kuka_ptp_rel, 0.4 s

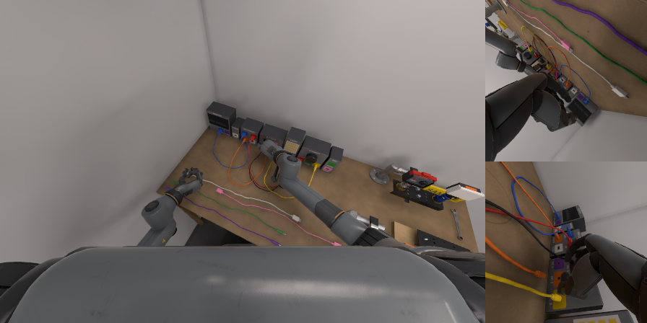R joints 9 27 -40 79 -41 -12 35, 608 -127 880, 63 -16 -76, 57 75 33, 11, tips 18 27 108, 26 66 107, 6 44 75, -13 40 67. L joints -32 30 -21 109 -53 7 -35, 446 216 943, 97 19 -15, -13 93 34, 15, tips 20 -27 123, 25 -68 125, 6 -48 119, -12 -33 68. Torso joints 808. Base. Head 0 58. Camera 115 0 1548, 53 0 -85, 0 -100 0

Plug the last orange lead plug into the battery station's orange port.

R: PTP_REL {A1 -1.04, A2 -5.26, A3 4.66, A4 -5.37, A5 -4.47, A6 4.22, A7 -1.40}
R: SET_index({index_x 0.2, index_y 0.3, index_z 1.6})
L: PTP_REL {A1 0.54, A2 0.47, A3 -0.24, A4 -0.19, A5 0.15, A6 -0.35, A7 0.48}
L: GRIP(15.0)
SET_torso({t1 -1.0})
SET_base({forward 0.0, left 0.0, turn_left -0.11})
